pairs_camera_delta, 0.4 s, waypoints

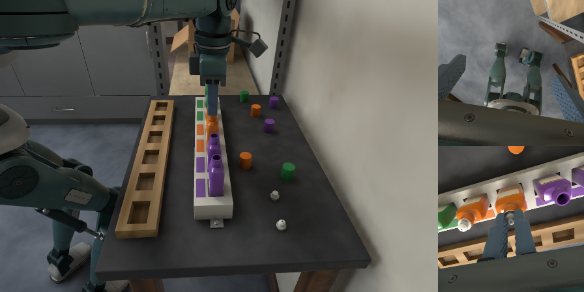R -14 -82 570, -3 80 60, 2 60 -80, 10. L -420 -632 784, -2 80 60, 83 36 -44, 110. Base. Camera 420, 3 -80 -60

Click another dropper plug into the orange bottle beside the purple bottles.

R: position x=+0 y=+9 z=+7 rotation rx=+0.0 ry=-0.1 rz=+0.1 grip=+14 | L: position x=+0 y=+0 z=+0 | base forward=+0 left=+0 turn_left=+0.0
